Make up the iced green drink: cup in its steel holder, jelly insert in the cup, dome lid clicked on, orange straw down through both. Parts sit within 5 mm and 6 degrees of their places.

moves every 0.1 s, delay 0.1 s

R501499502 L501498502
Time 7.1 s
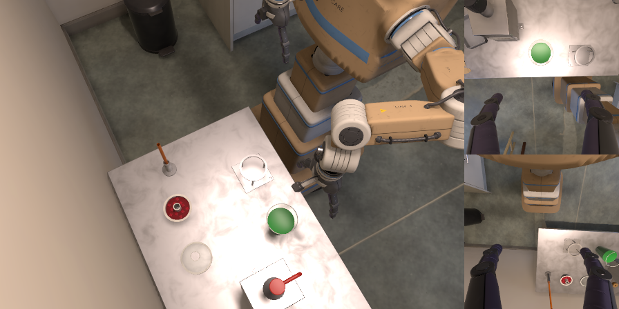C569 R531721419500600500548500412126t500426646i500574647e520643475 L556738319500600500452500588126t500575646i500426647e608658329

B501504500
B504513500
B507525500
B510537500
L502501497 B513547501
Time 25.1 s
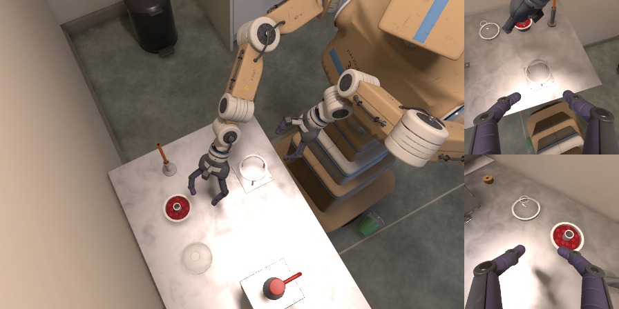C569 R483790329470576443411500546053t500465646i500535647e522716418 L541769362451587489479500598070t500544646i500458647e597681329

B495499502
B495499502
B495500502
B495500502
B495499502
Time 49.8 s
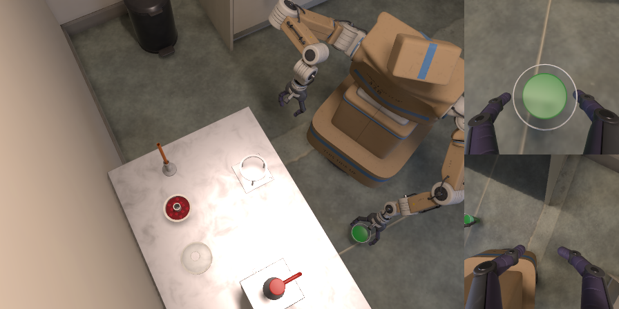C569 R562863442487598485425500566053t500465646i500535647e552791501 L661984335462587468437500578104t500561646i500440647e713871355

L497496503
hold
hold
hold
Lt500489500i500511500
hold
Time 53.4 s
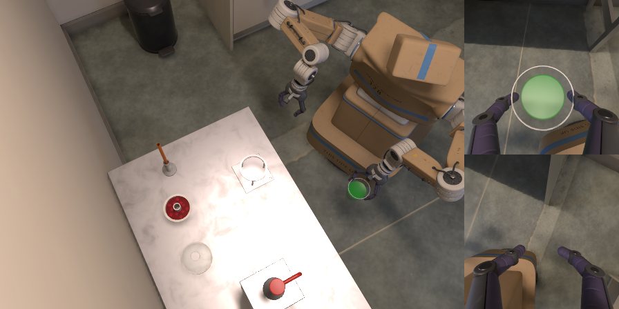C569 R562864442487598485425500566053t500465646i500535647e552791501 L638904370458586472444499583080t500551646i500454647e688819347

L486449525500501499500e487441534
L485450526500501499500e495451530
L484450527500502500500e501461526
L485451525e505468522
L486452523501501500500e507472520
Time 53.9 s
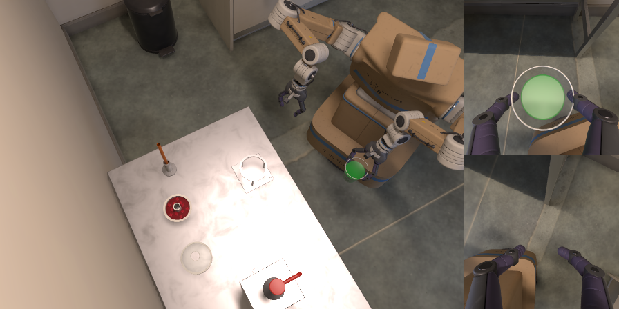C569 R562864442487598485425500566053t500465646i500535647e552791501 L630878383458586472446501584080t500551646i500454647e681789364

L488458521e507477517
L491470515500501500500e504486512
L495481509500501500500e502493507
L498490504e501498502
Le500501499
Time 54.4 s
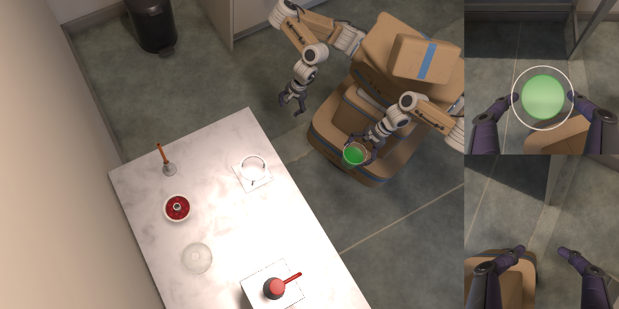C569 R562864442487598485425500566053t500465646i500535647e552791501 L624862391458587473447501585080t500551646i500454647e683777373

hold
hold
hold
hold
L502498500
hold
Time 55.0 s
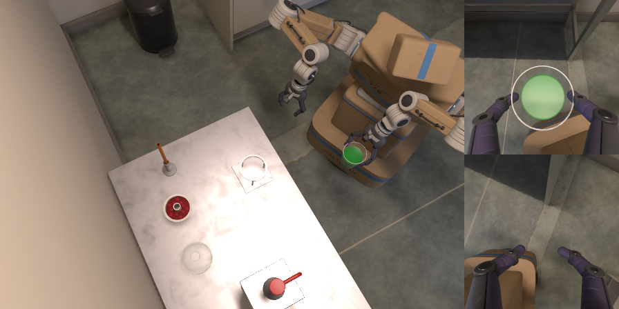C569 R562864442487598485425500566053t500465646i500535647e552791501 L624862391458587473447500585080t500551646i500454647e683777373

hold
hold
R501497500
R501495500 L502495501
R501491500e501495499 L502491501e500498497
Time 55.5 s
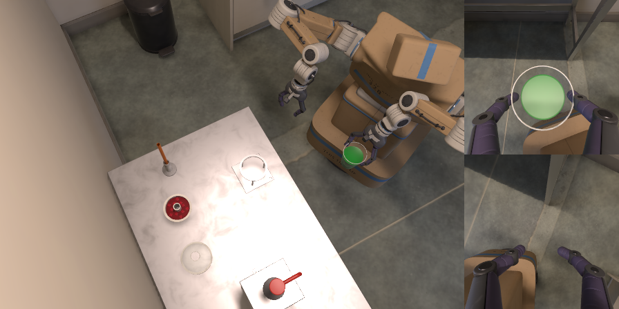C569 R562863442487598485425500566053t500465646i500535647e552791501 L624862391458587473447500585080t500551646i500454647e684777373

R501487501e501490499 L501487500e499496496
R502485501e501487499 L501484500e499493496
R501483500e502485499 L501482501e500490498
R501480500e503482500 L501479501e501487499
R501476500e503480500 L501475500499500501500e503484499
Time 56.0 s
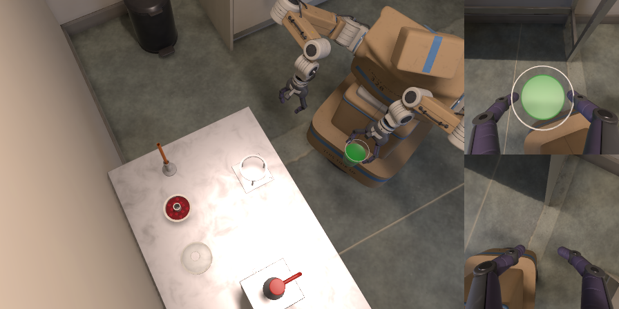C569 R562856442487598485425500566053t500465646i500535647e553785502 L625854391458587473447500585080t500551646i500454647e684773372

R501473500499500501500e504479500 L502472500e504483499
R501473500e504479500 L501473500e504483499
R502476500e503480499 L501476501e503483499
R502476500e503479499 L501476500e503482500
R501477501e503479499 L501477500e503482500
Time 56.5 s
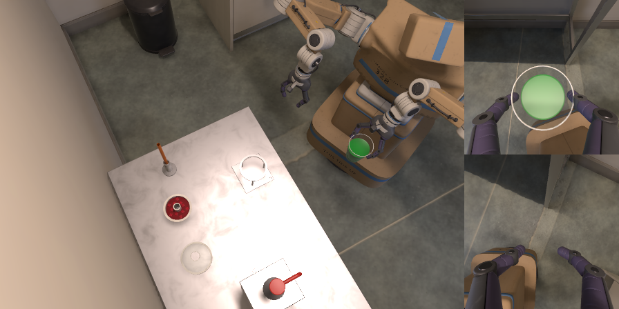C569 R562843442486598484425500566053t500465646i500535647e556773503 L625841391457586473447501585080t500551646i500454647e686764373

R501476501e503479499 L502476500e504482500
R501478500e503481499 L502478501e503483500
R501480500e502482498 L501479501e502484500
R501479500e502481499 L501478500e502483500
R502476500e503479499 L501476500e503481500
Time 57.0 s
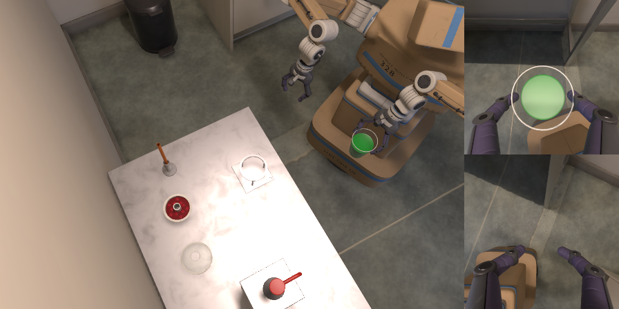C569 R562832442486598484425500566053t500465646i500535647e557762503 L624830391457586473447501585080t500551646i500454647e687753374

R502476500e503479499 L502476500e504482500
R501477500e503480499 L501476500e503483500
R501479501e502481499 L501478501e503483500
R501479500e502481499 L501479501e502483500
R501478500e502481498 L502478500e502483500
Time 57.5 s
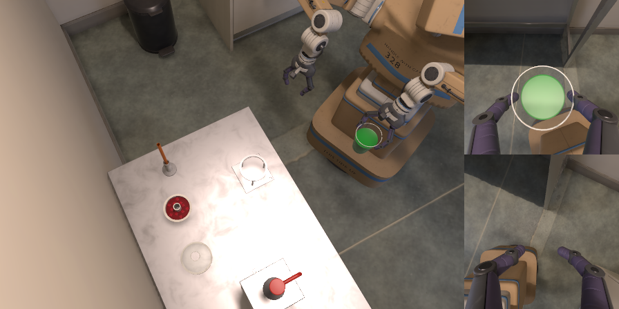C569 R562820442486598484425500566053t500465646i500535647e559751504 L624819391457586473447501585080t500551646i500454647e689743375

R502479500e502481498 L502478500e503483500
R502478500e503481499 L501478500e503483500
R501481501e502483498 L501481501e502485500
R501480501e502482498 L501480501e502484500
R501480500e502482498 L502479501e502484500
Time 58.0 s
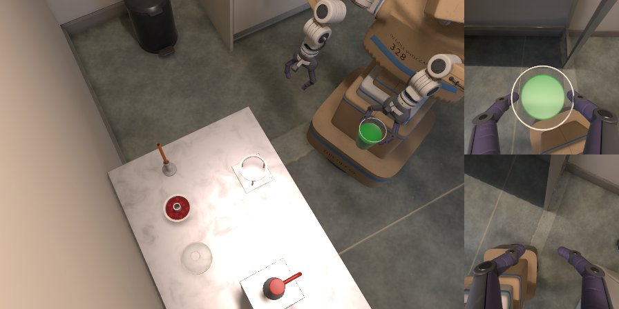C569 R562810442486598484425500566053t500465646i500535647e560740504 L624808391457586473447501585080t500551646i500454647e690733375

R501479500e502482498 L502478500e503483499
R501479500e502481498 L501478500e502483499
R502477500e502480498 L501477500e502482500
R502478501e502480498 L502477501e502482500
R501480501e502481498 L502479501e502483500
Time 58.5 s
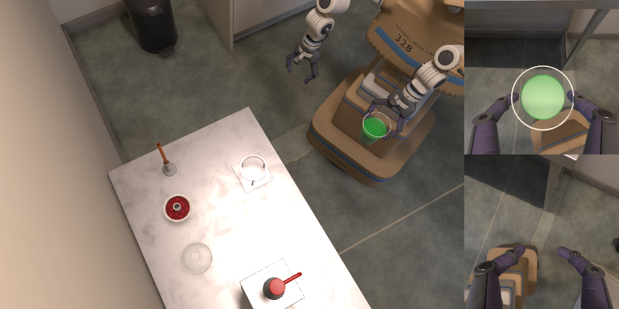C569 R562799442486598484425500566053t500465646i500535647e561730504 L624797391457586472447501585080t500551646i500454647e691724376

R501480500e502482497 L501480500e502484500
R501478500e502481497 L501478500e502483500
R502480500e502482497 L502479500e502483499
R502479500500500500500e502481497 L502478501e502483499
R501479500e502481498 L501478500e502483500
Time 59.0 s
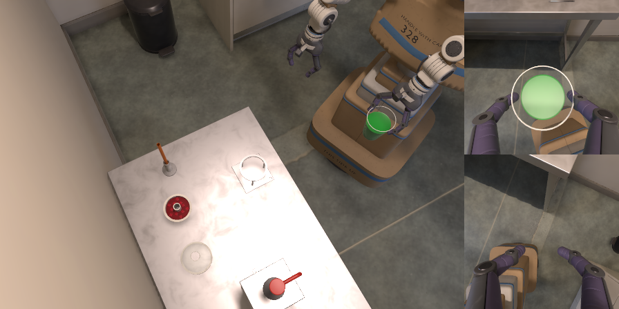C569 R562789442486598484425500566053t500465646i500535647e562719504 L625787391457586473447501585080t500551646i500454647e692714377

R501480501e501482498 L501480500501500500500e501483500
R502478501e501480498 L502478500e501482499
R502475500500500500500e502478498 L502475501e501481500
R502477500e502479497 L502476501e501482500
R501479501e502481497 L501478500e500483500
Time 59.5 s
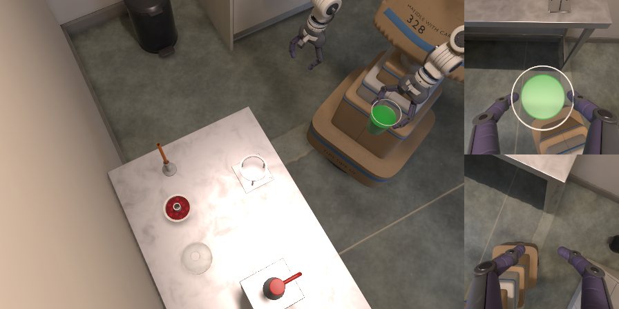C569 R562777442487598484425500566053t500465646i500535647e563708505 L624776391457586473447500585080t500551646i500454647e692704377

R501479500e502481498 L501478500e500483500
R501479500e502481497 L502479500e500483500
R502481500e501482497 L502480500e500484499
R502482500e500482497 L502482500e499485499
R501486501e500485497 L502486500e498488499
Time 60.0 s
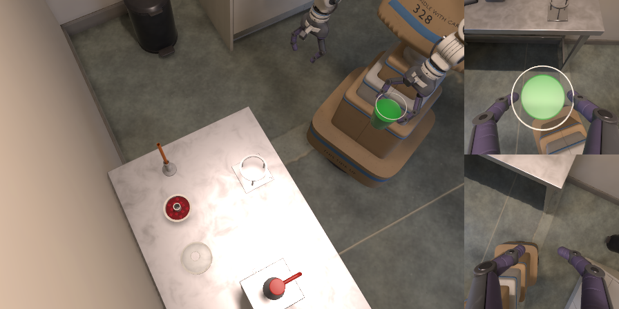C569 R562767442487598484425500566053t500465646i500535647e564698505 L624766391457586473447500585080t500551646i500454647e693694377

R501489501e500490497 L502489500e499493498
R502492500e501494497 L502492500
R502495500 L502494501
L502496501
R502498501501500500500
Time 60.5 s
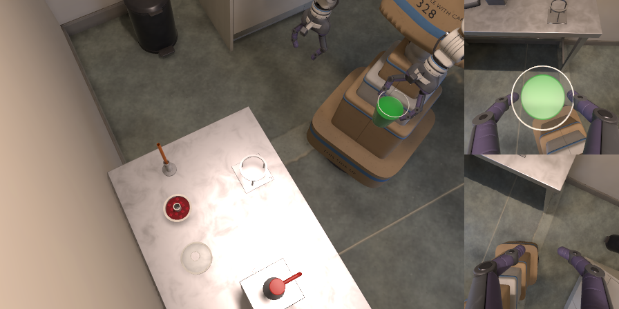C569 R562764442487598484425500566053t500465646i500535647e564692504 L624762391458587473447500585080t500551646i500454647e692690376

hold
R501498500500500500500
L502498500500500500500
L503496498500498500500
L505495495500495500500
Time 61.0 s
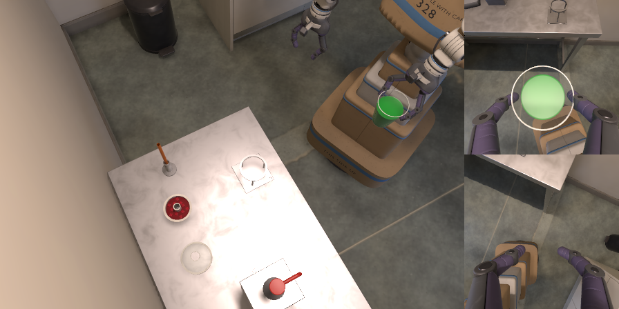C569 R562764442487598485425500566053t500465646i500535647e564692504 L625762391458587473447500585080t500551646i500454647e692690377

L508493492500491500500e503489506
L510491489500488500500e505483509
L510490489500487500500e505483510
L510491488500487500500e504485510
R502498500 L508492490500490500500e503488509
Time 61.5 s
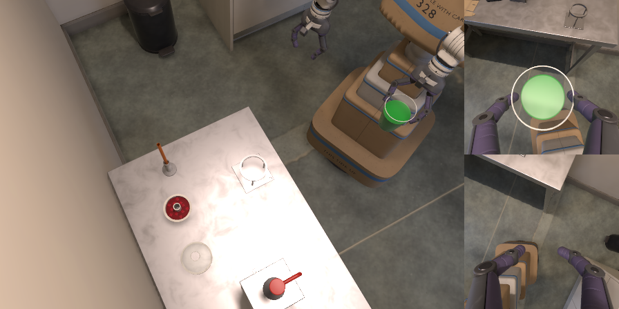C569 R562764442487598485425500566053t500465646i500535647e564692504 L628759385464587466432500573080t500551646i500454647e694684380

L507494493499493500500e502491507
L505496497499496500500e500496504
L503497500500498500500e500499501
hold
hold
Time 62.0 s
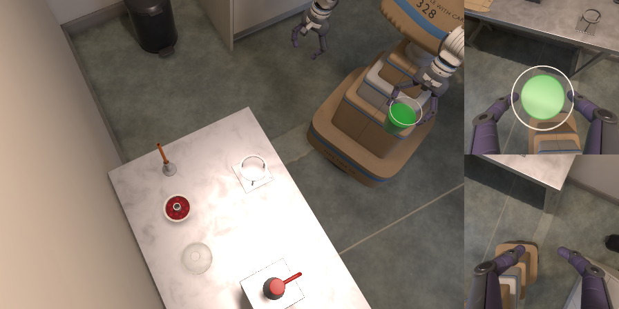C569 R562764442487598485425500566053t500465646i500535647e564692504 L630758383467587462425500566080t500551646i500454647e695680383

hold
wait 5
B503500499
B507501497
B511501495
B515502493
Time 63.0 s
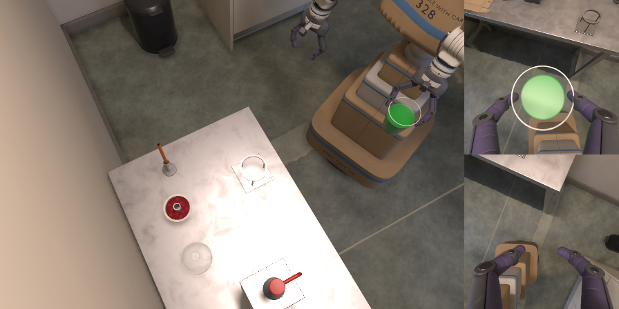C569 R561764441487598485425500566053t500465646i500535647e564692503 L629758382467587462425500566080t500551646i500454647e694680382

B520502491
L502497500 B523502489
B527502487
B531503486
B534504485
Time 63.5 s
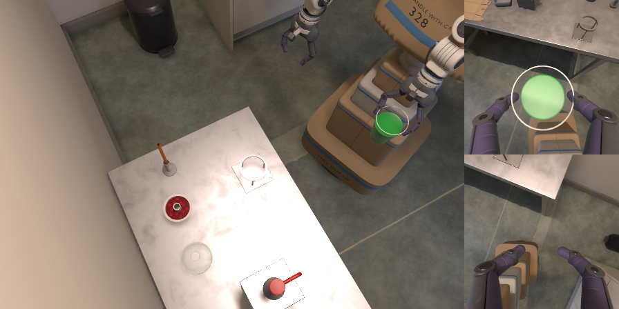C569 R552764436486598486428500569053t500465646i500535647e558692499 L618758374466587464428500569080t500551646i500454647e684680373

B536504484
B539503482
B542503481
B543504481
B545504480
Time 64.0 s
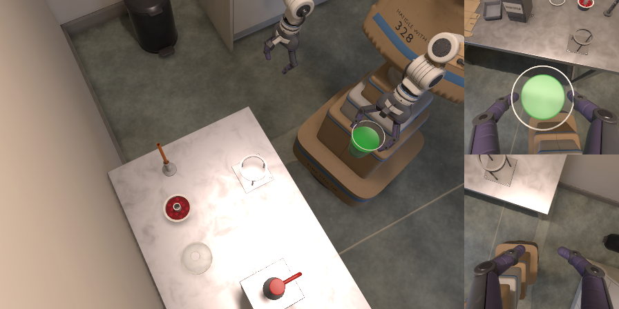C569 R537764428485598486432500574053t500465646i500535647e547692491 L599758362463587466433500574080t500551646i500454647e665680357

B547504479
B548505478
B547505479
B548504479
R502498501 L502498501 B547504478
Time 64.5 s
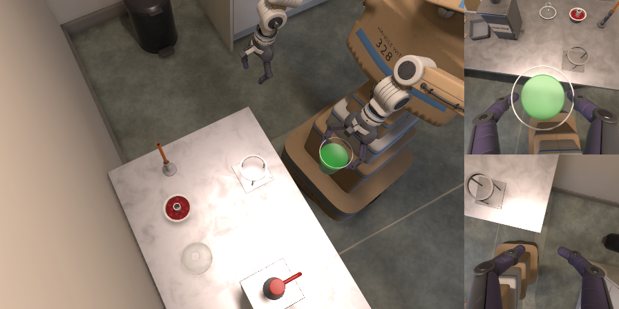C569 R519764420484598488438500579053t500465646i500535647e534692482 L575758349461587469439500579080t500551646i500454647e641680339

B546504479
B546504479
B544504480
B542504481
B540503482
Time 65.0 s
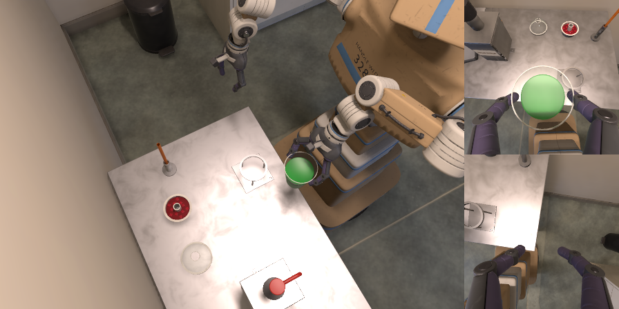C569 R500764413483598489445500583053t500465646i500535647e520692474 L550758338459587472445500583080t500551646i500454647e615680323

B538503483
B535503484
B532503486
B529503487
B525503488
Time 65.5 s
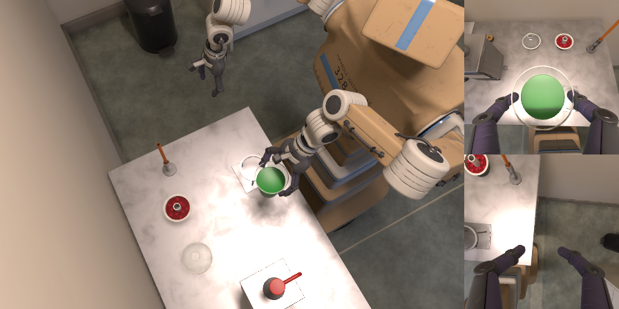C569 R485764410483598490450500587053t500465646i500535647e508692468 L530758332457587475450500587080t500551646i500454647e594680312

B521502490
B518502492
B513501494
B509501496
hold
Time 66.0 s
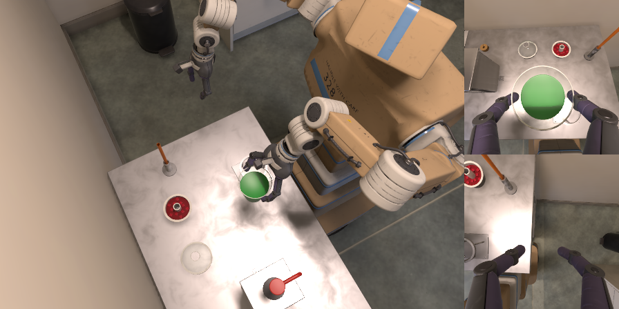C569 R477764408483598491453500588053t500465646i500535647e501692466 L520758329456587476453500588080t500551646i500454647e582680306

hold
hold
hold
hold
L502502509500504500500e499498505
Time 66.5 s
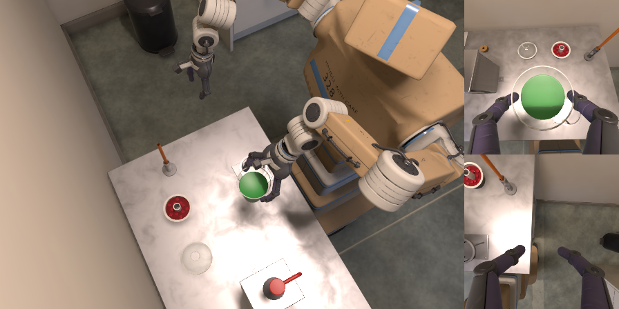C569 R477764408482598491453500588053t500465646i500535647e500692465 L520758328456587476453500588080t500551646i500454647e580680305

L504507520500508500500e498496510
L505511530500511501500e494500513
L505514537500514501500e490505514
L505516539501515500500e488508514
L504515537501514500500
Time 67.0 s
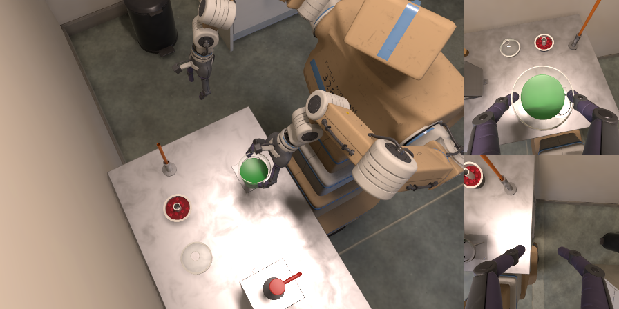C569 R477764408482598491453500588053t500465646i500535647e500692465 L521764343452586485470501595080t500551646i500454647e578679311

L504511529501512500500
L504507520500508500500
L503502510500504500500
hold
hold
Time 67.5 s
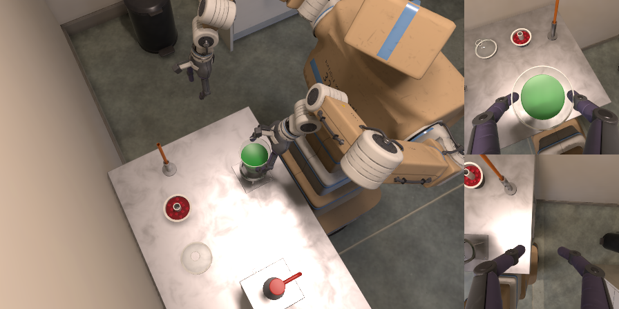C569 R477764408482598491453500588053t500465646i500535647e500692465 L522769355451587492485501599080t500551646i500454647e574682317

hold
hold
hold
L501498499
hold
hold
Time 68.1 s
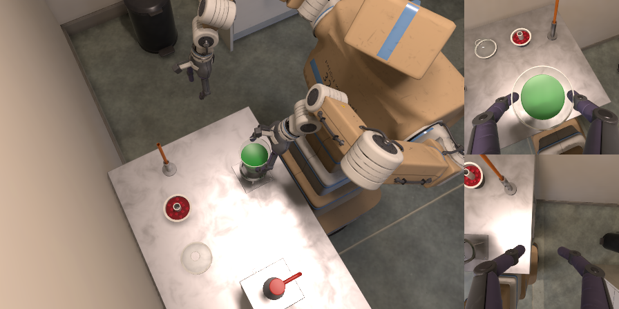C569 R477764408482598491453500588053t500465646i500535647e500692465 L521769354451587492485500599080t500551646i500454647e574682317

hold
L502509499
L502520499
L501525499
L501526499
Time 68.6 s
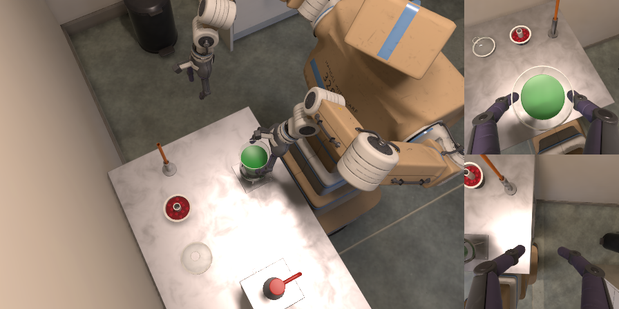C569 R477764408482598491453500588053t500465646i500535647e500692465 L521774354451587492485500599080t500551646i500454647e572685317

L502521500
L503515500
L502511500
L502509500
L502505499
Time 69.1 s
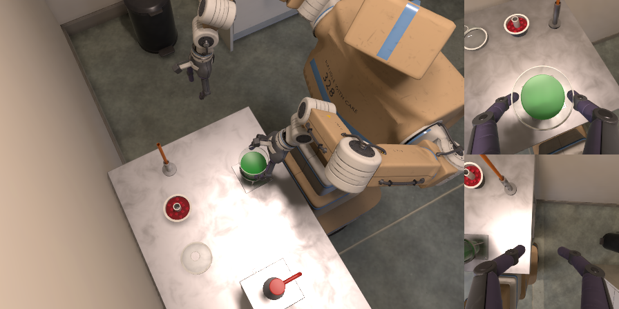C569 R477764408482598491453500588053t500465646i500535647e500692465 L521785354451587492485500599080t500551646i500454647e567693318

hold
hold
L501499500t500494500i500510499
L501498500t500499500i500500501
Lt500502500i500498500
L501497500t500504500i500496500
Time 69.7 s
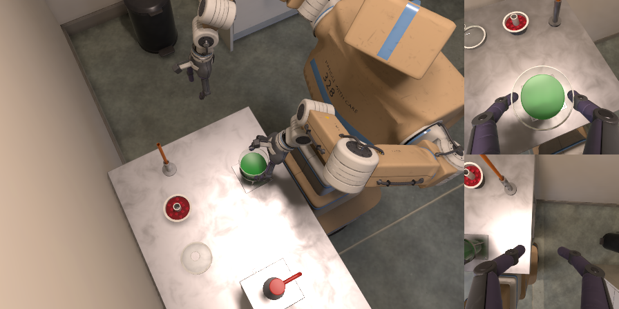C569 R477764408482598491453500588053t500465646i500535647e500692465 L521787354451587492485500599083t500552646i500452647e566694318

L501497499t500510500i500489500
R502499498 L501495499t500514500i500479499
R503502488499498502500e500498492 L502489500i500485499
R503505476498496504500e501495484 L501480499
R503509464497494505500e503491475 L499471495i500499500
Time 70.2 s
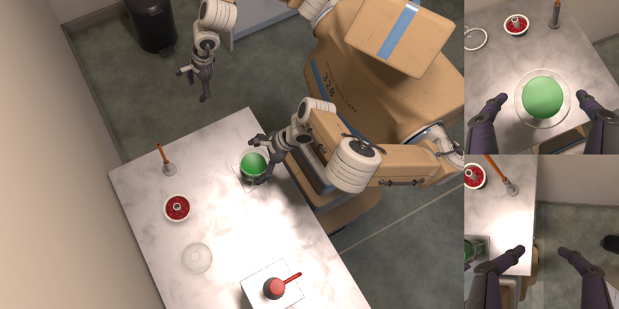C569 R477765404481598489451500587053t500465646i500535647e500692464 L521784354451587492485500599117t500567646i500434647e567692318

R503512455496492506500e502494469 L495468489
R503513451495491507500e499502467 L486479477500500501500
R502514451494491507500 L478494465
R499515450494491507500 L474502458500500502500
R497514450494491507500 L473504457
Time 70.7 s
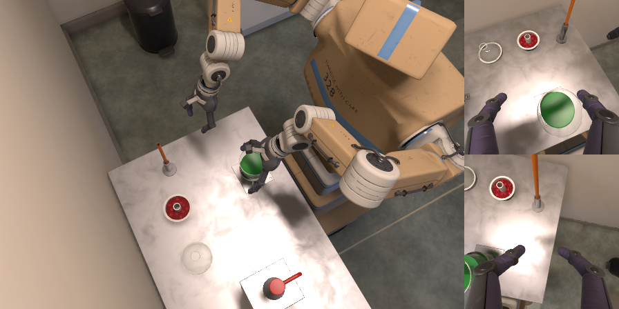C569 R477772380473594479439500579053t500465646i500535647e501691448 L514774342450586492485500599118t500567646i500433647e573687309

R495514450493491508500 L474505456500500502500
R492515451493490508500 L474506457500500502500e505513478
R489514453493490507500 L475507459500500503500
R487514454493491506500 L474508459
R485514453492491506500 L474510458499500502500
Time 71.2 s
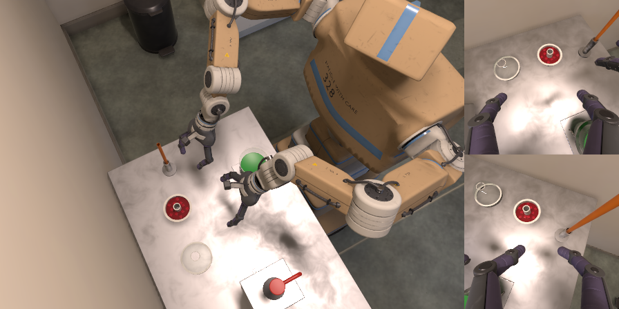C569 R472781353467587464426500567053t500465646i500535647e501700431 L499778319447585492485500599118t500567646i500433647e575694296

R483514455492491506500 L475512459499500502500
R482514457492491506500 L475513460500500503500
R482513459493492506500 L475513461500500503500
R486509468494493505500 L476514462
R490506478495495503500 L477513465499500502500
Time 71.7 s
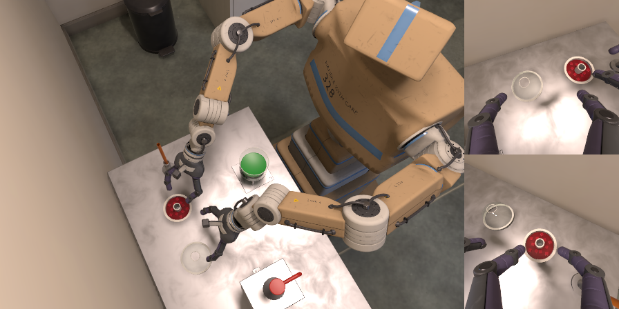C569 R463789329466579449417500555053t500465646i500535647e505714416 L484786296445583492485500599118t500567646i500433647e574705291

R495503490 L482510474
L488507483500500502500
R500498502499500501500 L495502492500500502500
hold
L501499501
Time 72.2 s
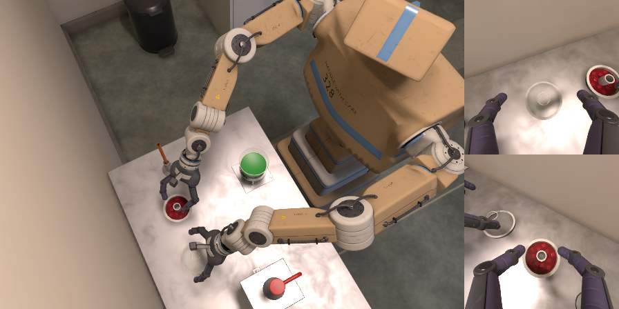C569 R461790324467577446415500552053t500465646i500535647e507719411 L477790285444582492485500599118t500567646i500433647e570714293

L501499502
R501501502t500506500i500494500
R502509503t500512500i500488500
R502518504t500512500i500488500
R501522504t500512500i500488500
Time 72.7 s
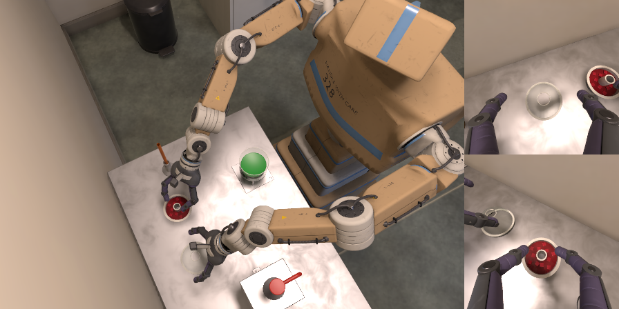C569 R461793324467577445415500552038t500473646i500527647e507720411 L477791285443582492485500599118t500567646i500433647e570714293

R501522503t500511500i500488500
R502519502t500503499i500495499
R502513502t500504500i500496500
R502509502t500504499i500495499
Rt500509497i500488496
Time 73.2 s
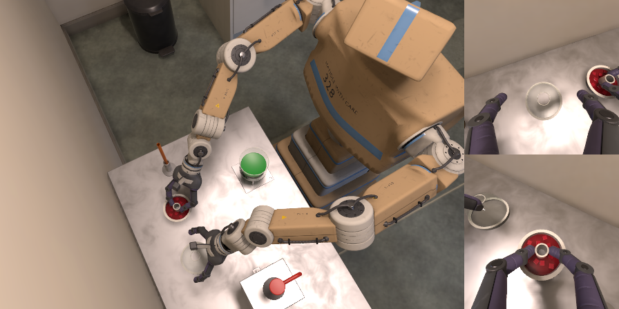C569 R461804325466577445415500552020t500482646i500519647e508728410 L477790285443582492485500599118t500567646i500433647e570714293

R502499502t500509497i500486495
Rt500509497i500485495
Rt500510496i500484494
Rt500508497i500487495
R501497502t500510496i500485494
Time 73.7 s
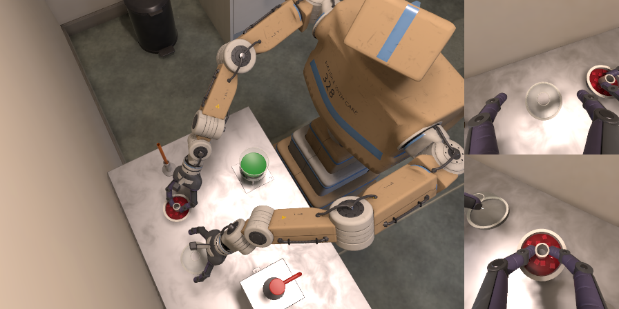C569 R461804325466577445415500552018t500483646i500518647e508728410 L477791285443582492485500599118t500567646i500433647e570714293

R501488502t500506498i500490497
R503476503i500491497
R510465506500498500500
R518459510500496500500i500490496
R525459514500494500500t500507498i500488496
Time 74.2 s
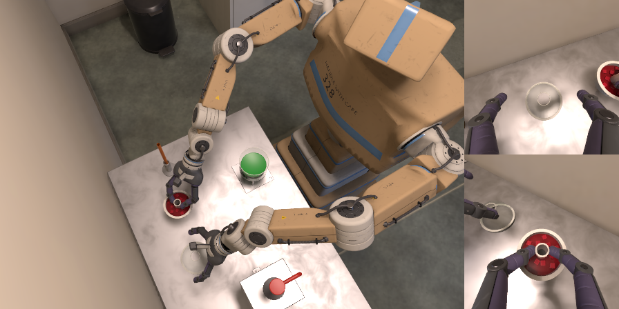C569 R464793326467577445414500551019t500483646i500518647e506721413 L477791285443582492485500599118t500567646i500433647e570714293

R529460517500494500500t500509497i500486495
R533463518500493499500t500510496i500485494
R536467518500493499500t500511496i500483494
R538473520501493499500t500512496i500481493
R541477521501492499500
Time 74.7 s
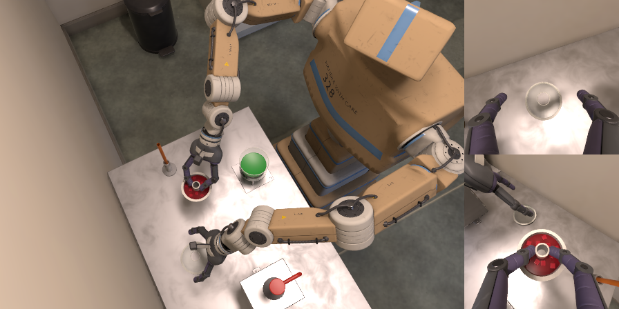C569 R480775335473576441409500540018t500483646i500518647e501703427 L477791285443582492485500599118t500567646i500433647e570714293

R543482522501492499500i500482493
R544487523500493500500e502484516
R545493522500493499500e502487513
R546498523501493499500
R545502522501494499500
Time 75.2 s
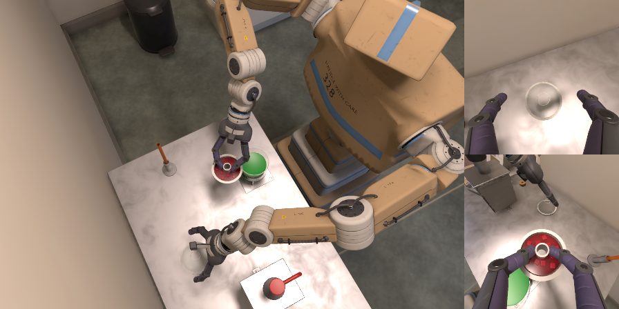C569 R503768346482576438404500528018t500483646i500518647e502693438 L477790285443582492485500599118t500567646i500433647e570714293

R542503521500494500500
R534503517500495500500
R523502512501497499500
R513501506
hold
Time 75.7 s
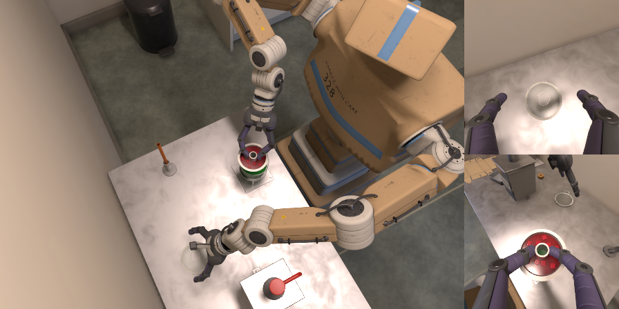C569 R520770355487577437402500520018t500483646i500518647e503690439 L477791285443582492485500599118t500567646i500433647e570714293

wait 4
R501498500
hold
R501498500
hold
hold
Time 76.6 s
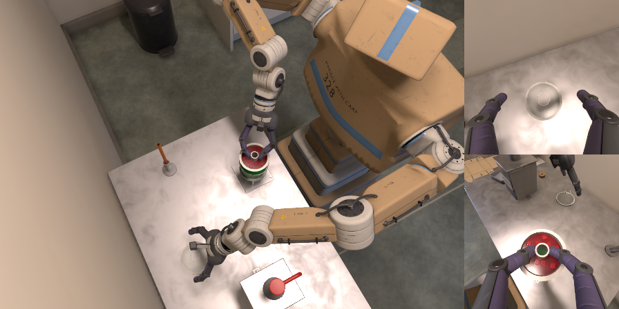C569 R521770355487577437402500520018t500483646i500518647e503690439 L477791285443582492485500599118t500567646i500433647e570714293

R502506502
R502513503
R502516502
R501515501e496511495
R501512501
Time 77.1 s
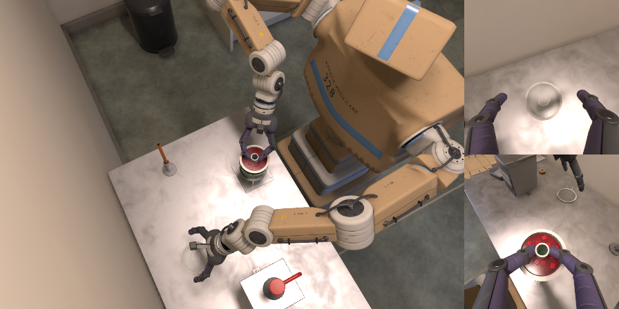C569 R521776355487577437402500520018t500483646i500518647e502693437 L477791285443582492485500599118t500567646i500433647e570714293

R501509501
R501504501
R501500501
hold
hold
Rt500509496i500486495 L502507502t500493500i500506500
